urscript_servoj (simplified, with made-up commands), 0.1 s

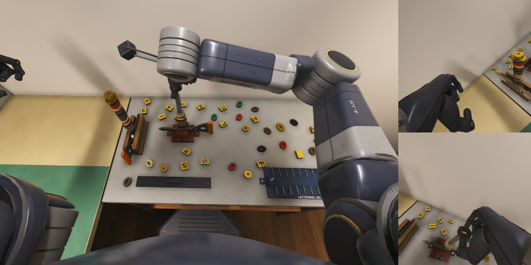R joints 4 86 -77 97 49 -98 95, 468 76 1032, 2 17 -99, 99 -13 0, 12, tips 17 27 107, 17 65 108, 6 45 63, -10 43 56, -22 42 51. L joints 86 74 -47 83 84 -96 -19, 419 499 1079, -1 -9 -100, -98 18 0, 26, tips 16 -19 107, 16 -75 108, 6 -44 74, -10 -40 66, -21 -39 59. Torso joints 569. Base. Head 1 60. Camera 100 3 1413, 50 1 -87, 2 -100 0
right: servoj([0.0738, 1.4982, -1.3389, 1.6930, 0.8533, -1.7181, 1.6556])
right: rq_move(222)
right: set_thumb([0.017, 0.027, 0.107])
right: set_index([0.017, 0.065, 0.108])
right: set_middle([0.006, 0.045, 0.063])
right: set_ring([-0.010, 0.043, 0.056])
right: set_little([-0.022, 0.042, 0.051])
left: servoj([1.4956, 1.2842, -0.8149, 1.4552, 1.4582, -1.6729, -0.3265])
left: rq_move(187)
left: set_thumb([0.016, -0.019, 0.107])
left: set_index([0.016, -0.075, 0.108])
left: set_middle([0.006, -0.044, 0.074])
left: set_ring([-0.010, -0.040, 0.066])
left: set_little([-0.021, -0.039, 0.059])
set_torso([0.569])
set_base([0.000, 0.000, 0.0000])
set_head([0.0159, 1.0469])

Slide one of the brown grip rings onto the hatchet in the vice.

right: servoj([0.0773, 1.4771, -1.3559, 1.6971, 0.8323, -1.7048, 1.6634])
right: rq_move(255)
right: set_thumb([0.016, 0.030, 0.106])
right: set_index([0.018, 0.058, 0.105])
right: set_ring([-0.011, 0.042, 0.056])
right: set_little([-0.022, 0.041, 0.052])
left: rq_move(188)
left: set_thumb([0.016, -0.019, 0.108])
left: set_index([0.017, -0.075, 0.108])
set_base([0.000, 0.000, 0.0002])
